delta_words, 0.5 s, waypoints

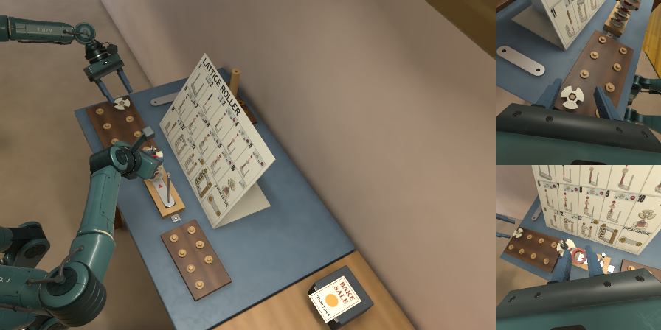R -119 932 671, 35 71 61, 87 0 -50, 27. L -271 1058 1002, 52 71 -48, -68 0 -74, 62. Base. Camera 1131, 11 81 58, 99 -13 0

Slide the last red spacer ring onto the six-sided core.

R left 11 down 12 away 61 tipaway 0 close 27 L left 1 down 2 away 8 cw 2 open 1 B501500500
